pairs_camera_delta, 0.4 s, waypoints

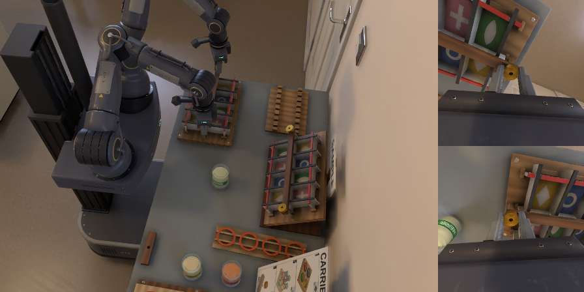R -53 -65 1433, -1 55 83, -7 -83 55, 25. L -4 -306 1594, -1 56 83, -19 -82 54, 25. Base. Camera 1245, 1 -55 -83

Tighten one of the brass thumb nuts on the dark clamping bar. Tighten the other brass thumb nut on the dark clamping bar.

R: position x=-1 y=+0 z=+0 rotation rx=+0.0 ry=+0.4 rz=+0.6 grip=+17 | L: position x=+0 y=+0 z=+1 rotation rx=+0.0 ry=+0.5 rz=+0.8 grip=+17 | base forward=+0 left=+0 turn_left=+0.0
